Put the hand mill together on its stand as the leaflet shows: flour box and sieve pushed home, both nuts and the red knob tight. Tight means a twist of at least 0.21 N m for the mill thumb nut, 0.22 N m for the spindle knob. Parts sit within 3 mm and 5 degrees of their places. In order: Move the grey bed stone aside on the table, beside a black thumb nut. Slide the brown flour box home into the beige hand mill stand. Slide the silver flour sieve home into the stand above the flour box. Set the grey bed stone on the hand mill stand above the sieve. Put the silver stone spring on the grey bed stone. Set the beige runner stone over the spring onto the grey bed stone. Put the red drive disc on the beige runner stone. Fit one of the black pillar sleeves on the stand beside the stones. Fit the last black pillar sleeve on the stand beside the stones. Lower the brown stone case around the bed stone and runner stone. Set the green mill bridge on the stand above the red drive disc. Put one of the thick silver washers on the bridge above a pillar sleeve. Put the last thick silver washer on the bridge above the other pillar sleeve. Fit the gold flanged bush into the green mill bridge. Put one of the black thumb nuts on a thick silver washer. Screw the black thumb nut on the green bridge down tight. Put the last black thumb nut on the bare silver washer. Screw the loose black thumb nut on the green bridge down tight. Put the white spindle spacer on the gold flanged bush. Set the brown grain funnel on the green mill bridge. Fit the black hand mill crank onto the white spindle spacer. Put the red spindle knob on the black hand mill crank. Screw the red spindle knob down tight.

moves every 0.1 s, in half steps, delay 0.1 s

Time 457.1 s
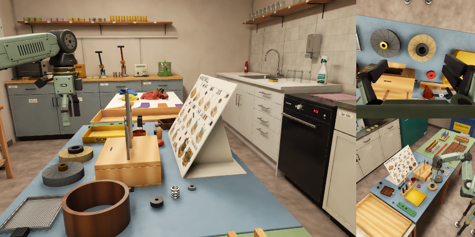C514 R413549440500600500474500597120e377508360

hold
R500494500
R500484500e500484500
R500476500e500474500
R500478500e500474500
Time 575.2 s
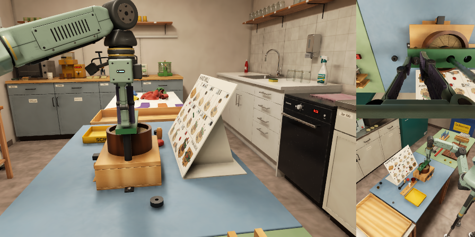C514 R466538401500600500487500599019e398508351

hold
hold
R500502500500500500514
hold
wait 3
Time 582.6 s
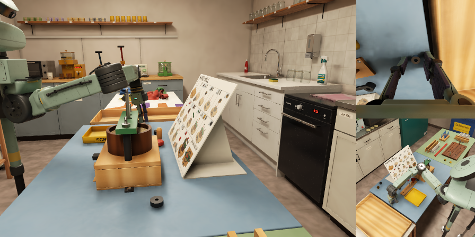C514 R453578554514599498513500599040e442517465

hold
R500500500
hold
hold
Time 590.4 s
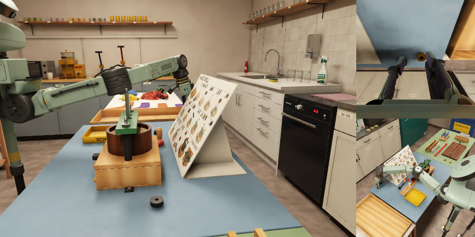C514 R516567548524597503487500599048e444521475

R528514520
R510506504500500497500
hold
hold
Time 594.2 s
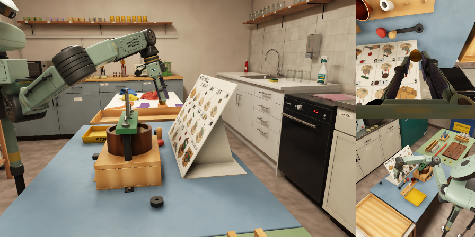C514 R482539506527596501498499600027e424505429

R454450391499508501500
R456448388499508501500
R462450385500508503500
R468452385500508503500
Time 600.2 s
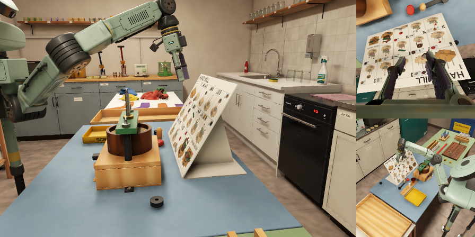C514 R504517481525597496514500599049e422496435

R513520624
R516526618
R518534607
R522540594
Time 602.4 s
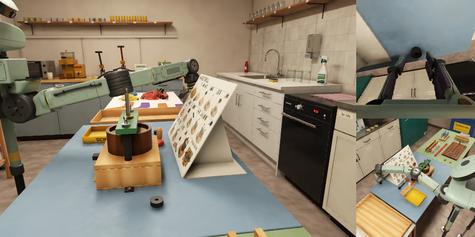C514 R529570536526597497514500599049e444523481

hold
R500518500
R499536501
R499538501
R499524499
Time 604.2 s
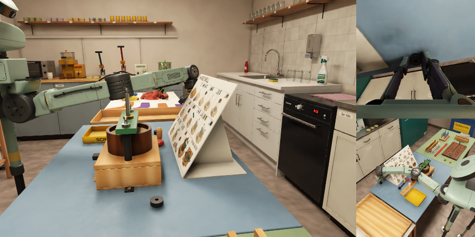C514 R529577537525597497514499599030e445526480

hold
hold
R491470497500500500504
R476438494
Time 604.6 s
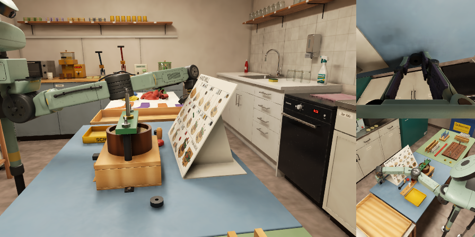C514 R528577537525597497514499599030e445526480

R447420481500498500500
R422420469500496500500
R409428457499494501500
R405436450500492503500
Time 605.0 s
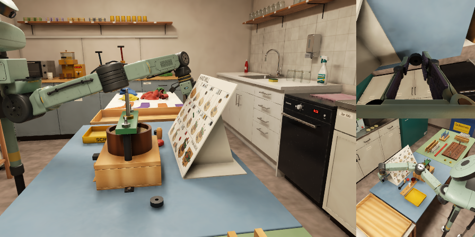C514 R516560532527596498511499599030e442517468

R406442440500492503500
R410444432500492503500
R411446423500492503500
R416450417499492504500e457502408
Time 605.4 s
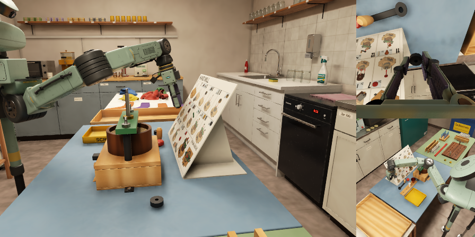C514 R496548519527596500505499600030e434507446

R422454411499492504500e457516411
R430458405500492503500
R436460399500492503500
R439460392500490503500e423494415
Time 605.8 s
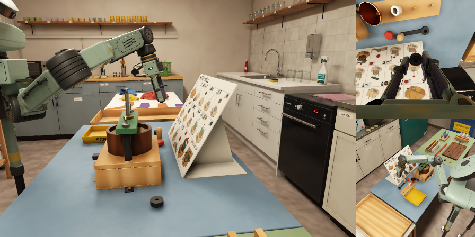C514 R480538499527596501499499600030e423507426

R449466387500490503500e419498422
R456468386499492501500
R460472384499492501500
R465476380499492501500e424520440
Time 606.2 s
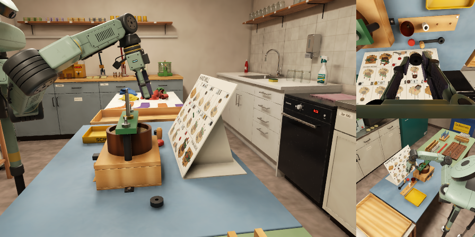C514 R469531475526596503492499600030e406508409

R470484379500494503500e420516448
R472488384499496501500e415506456
R475496406499496501500e420496469
R479502431e440496480
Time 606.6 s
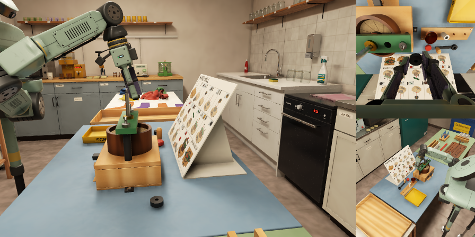C514 R462527451526597504488499599030e389512397

R489504465
hold
hold
R500500500
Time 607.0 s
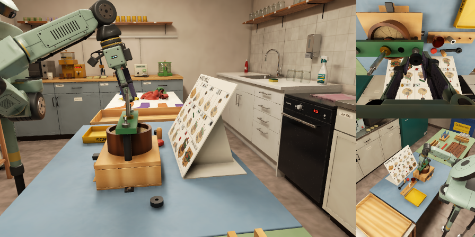C514 R460528444525597504487500599030e381512394

hold
R500506500
R500510503
R499516501
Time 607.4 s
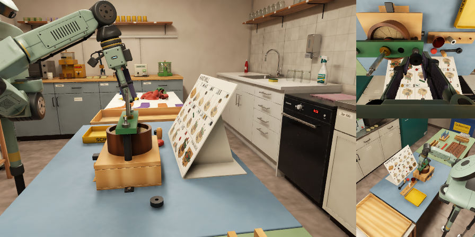C514 R460529444525597504487500599030e381512394

R500518500
R500518500
R500514500
R500508500
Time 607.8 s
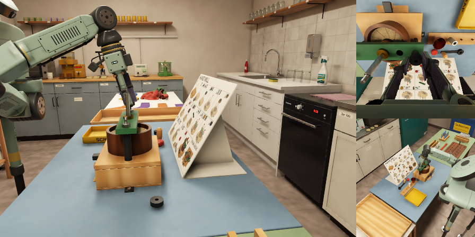C514 R460532444525597504487500599030e381514393

hold
hold
R500500500500500500519
hold
hold
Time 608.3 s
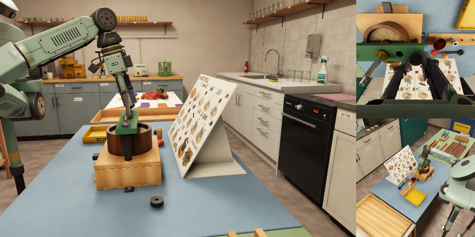C514 R460533444525597504487499599030e380514393

hold
hold
hold
hold
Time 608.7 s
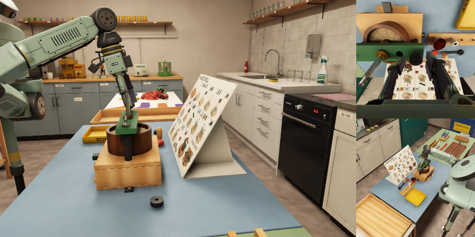C514 R460533444525597504487499599049e380514393

hold
R500500500499500510500
R500498500497500521500
R501498501495500531500
R501500501494498533500
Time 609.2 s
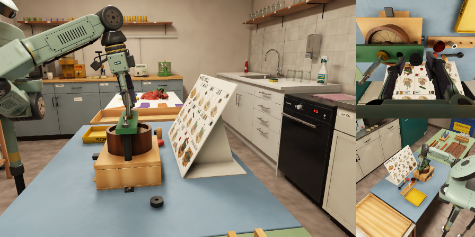C514 R460533444515599502487500599049e383512395

R503506503495496523500
R504510501498496511500
R503508500499498504500
hold
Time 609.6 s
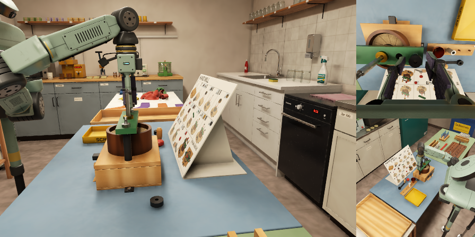C514 R461534445500600500485500599049e391509399

hold
R500500500500500500476
hold
hold
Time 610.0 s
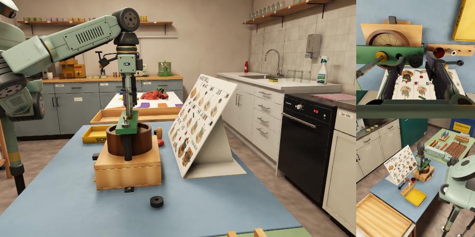C514 R461534445500600500485500599048e392509400

hold
hold
hold
hold
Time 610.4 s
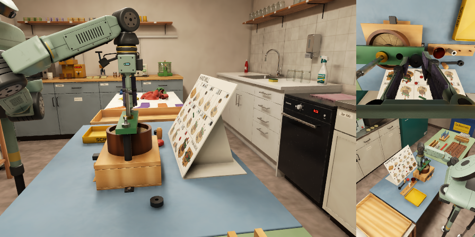C514 R461534444500600500485500599030e392509400

R499500501500498500493
R499500501500498500504
hold
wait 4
R499502501500508500500
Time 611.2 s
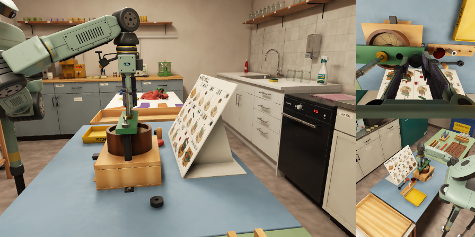C514 R461534444500600499484501599029e392509400

R499502501500550500500
R499502501500594500500e486478503
R500502503500614500500e492486503
R500502503500622500500e496496502
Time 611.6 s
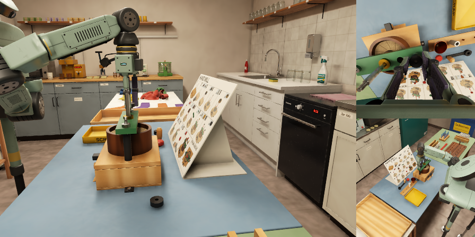C514 R461534444500600499519501598029e390506400

R500502503500622500500e497500500
R500502503500620500500e501502499
R500502503500620500500e501502499
R501502501500622500500e500500500
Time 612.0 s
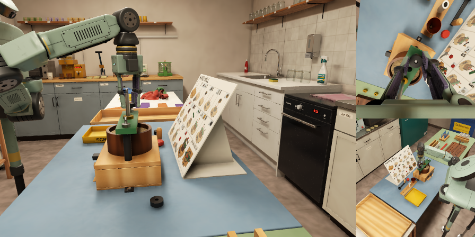C514 R460534444499600500588501547029e389506400

R501502501499624499500e500500500
R501502501499624499500e500500500
R501502501500620500500e501504499
R501502501500620500500e499502499
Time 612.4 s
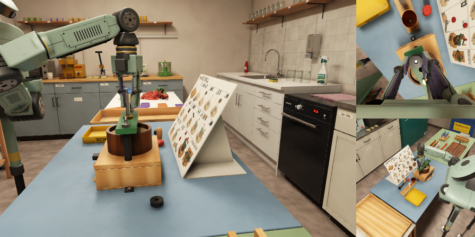C514 R460534444499600500592501461029e389506400

R501502501499618499500e500500500
R501502501499622499500e497498500
R501502499499620499500e500500500
R501502499499622499500e501504499
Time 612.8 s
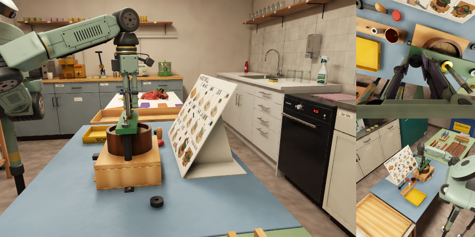C514 R461534445500600500516500401029e389506400

R500502500500620500500e500500500
R500502500499620501500e499496501
R500502500499620501500e499496501
R500502500499618501500e501504499
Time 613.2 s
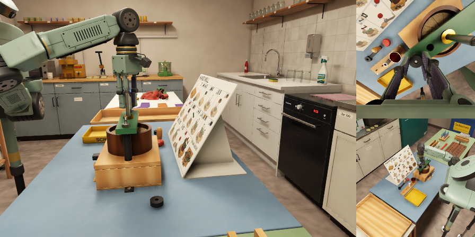C514 R461534445500600500441500419029e389506400

R500502500499618501500e503504500
R499502499499620501500e500500500
R499502499499622501500e497496500
R499502501499612501500e500498500
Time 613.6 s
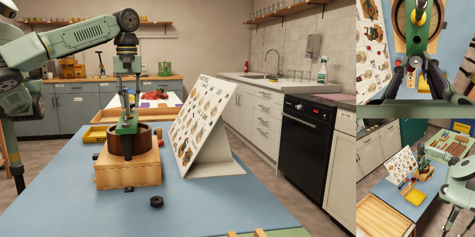C514 R461534445500600500400500494029e389506400

R499502501499572501500
R499502501500526500500
hold
hold
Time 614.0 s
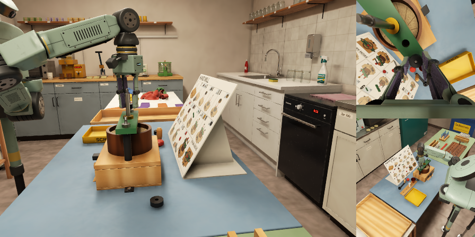C514 R461535444500600500412500547029e389505400

R500500500500500500500
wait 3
R499500501500448500511
R499502501500398500500e508514497
R499502501501380501500e503504500
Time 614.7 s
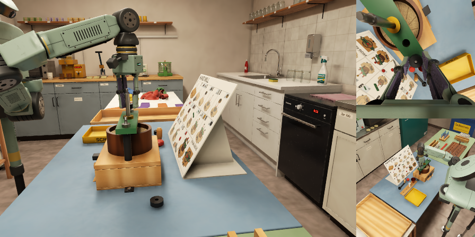C514 R461535444500600500406500533031e390506400

R499500499500380500500e503502500
R500500500500382500500e500500500
R500500500500380500500e500498500
R500500500500380500500e500498500
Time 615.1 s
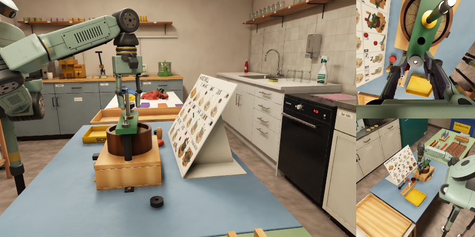C514 R461535445500600500415500448040e390507400

R500500500500378500500e500500500
R500500500500380500500e503506500
R500500500500380500500e500500500
R500500500501378501500e499496501
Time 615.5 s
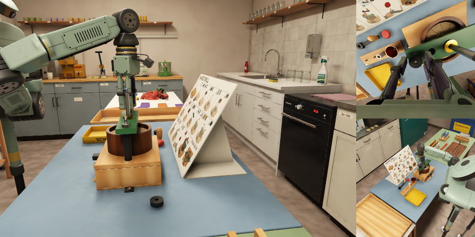C514 R461535445500600500487500401040e390507400

R500500500501380501500e500500500
R500500500500380500500e500500500
R500500500500378500500e504506498
R500500500500378500500e500500500
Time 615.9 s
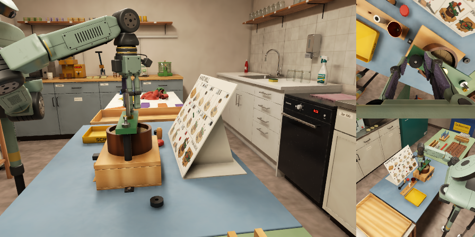C514 R461535445500600500569500428040e390507400

R500500500500380500500e496494502
R500500500500380500500e500500500
R500500500501378501500e500500500
R500500500501378501500e499496501
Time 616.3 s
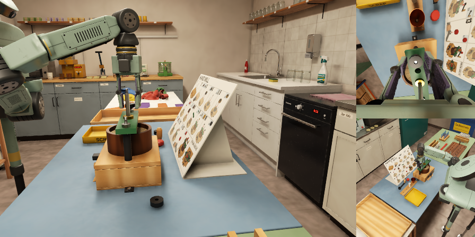C514 R460535445500600500600500509040e390507400

R500500500500380500500e500500500
R500500500500382500500e500498500
R500500500500380500500e504506498
R500500500500378500500e500502500
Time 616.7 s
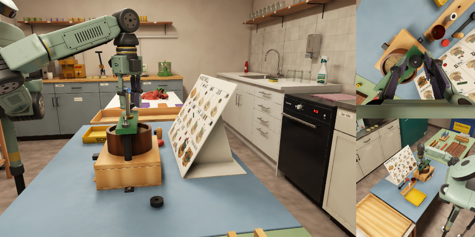C514 R461535445500600500555500583040e390507400

R500500500500394500485e503506500
R500500500500478500500
R500500500500568500500e492482503
R500500500500614500500e493488502
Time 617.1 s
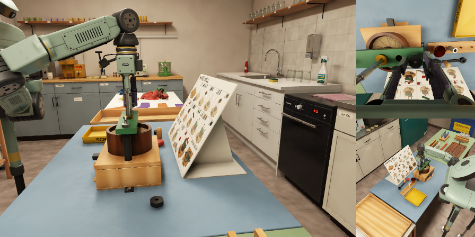C514 R461535445500600500498500600034e390507400

R500500500500620500493e499496501
R500500500500622500500e499498501
R500500500500614500500e500498500
R500500500500588500500e500500500
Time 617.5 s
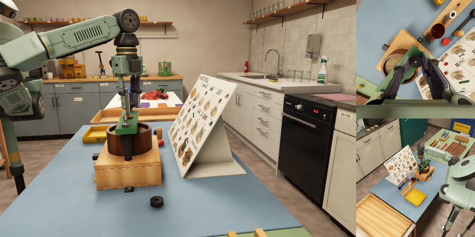C514 R461535444500600500574500567029e389506400

R500500500500558500500e503504500
R500500500500544500500
R500500500500540500500e500500500
R500500500500540500500e503502500
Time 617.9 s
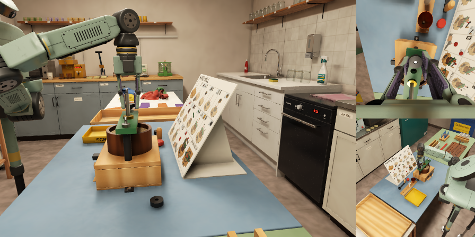C514 R461535444500600500598500521029e389506400

R500500500500544500500e500500500
R500500500499572499500e500498500
R500500500500602500500e500498500
R500500500500620500500e503502500
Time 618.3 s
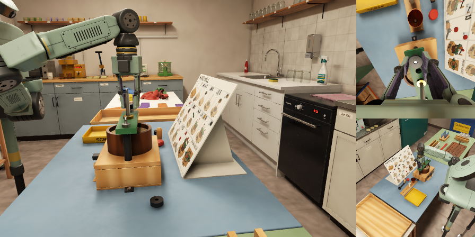C514 R461535444500600500599500483029e389506400

R500500500499616499500e501500501
R500500500500588500500e501500501
R500500500500558500500
R500500500499542501500e501498501
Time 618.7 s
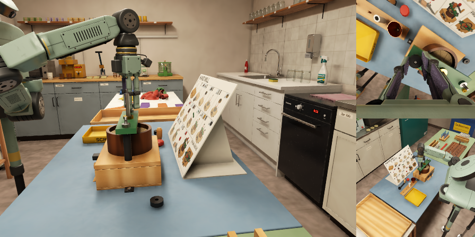C514 R461535444500600500557501418029e389506400

R500500500499540501500e503502500
R500500500500540500500
R500500500499544499500e499498501
R500500500499572499500e503504500
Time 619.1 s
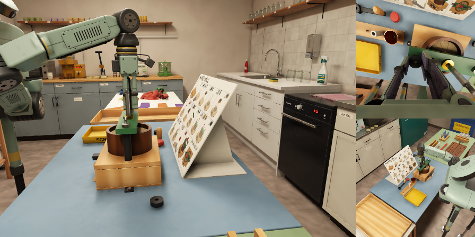C514 R461535444499600500529501404029e389505400

R500500500500602500500e504504498
R500500500499618501500e501498501
R500500500499622501500e500496503
R500500500499620501500e501500501
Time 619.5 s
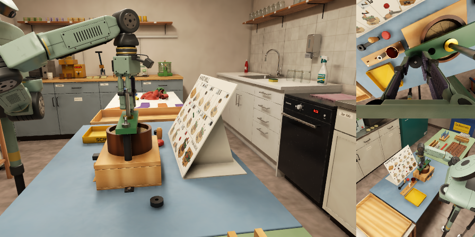C514 R461535444500600500462500407029e389506400

R500500500499620501500e503502500
R500500500499620501500e503500500
R500500500499614501500e501498501
R500500500499586501500e500496503
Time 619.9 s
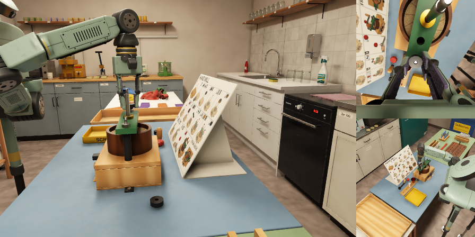C514 R461535444500600500404500472029e389506400

R500500500499560501500e500496503
R500500500500544500500e501498501
R500500500500540500500e504506498
R500500500500540500500
